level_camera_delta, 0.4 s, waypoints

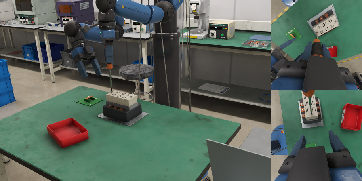R -217 394 1244, 36 83 -42, -59 -15 -80, 76. L -129 313 1182, -3 100 -1, 22 0 -98, 32. Base. Camera 560, -2 36 93, 100 5 0

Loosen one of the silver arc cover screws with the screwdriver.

R500500500500500500500 L500494500500470500469 B500500500
